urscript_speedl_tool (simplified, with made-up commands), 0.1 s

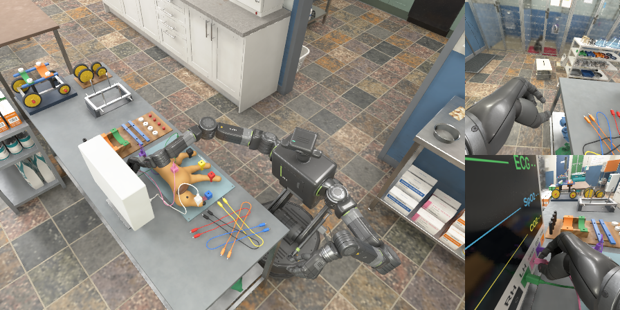R -469 1307 958, -54 73 -41, -67 -9 74, 0, tips 9 38 123, 16 59 126, 7 45 63, -10 43 55, -22 42 51. L 279 1194 471, -59 75 30, 46 1 89, 9, tips 15 -30 124, 15 -64 125, 6 -43 74, -10 -40 66, -22 -39 60. Base. Camera 1446, 3 76 65, 100 -5 0

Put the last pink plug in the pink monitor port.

right: speedl(in_tool([-0.001, 0.004, -0.009, 0.00, 0.00, 0.00]), a=5)
right: rq_move(255)
right: set_thumb([0.012, -0.012, 0.001])
right: set_index([0.000, 0.025, 0.001])
right: set_middle([0.000, 0.000, 0.000])
right: set_ring([0.000, 0.000, 0.000])
right: set_little([0.000, 0.000, 0.000])
left: speedl(in_tool([-0.002, -0.009, 0.004, 0.00, 0.00, 0.00]), a=5)
left: rq_move(229)
left: set_thumb([0.000, 0.000, 0.000])
left: set_index([0.000, 0.000, 0.000])
left: set_middle([0.000, 0.000, 0.000])
left: set_ring([0.000, 0.000, 0.000])
left: set_little([0.000, 0.000, 0.000])
set_base([0.002, 0.001, 0.01])
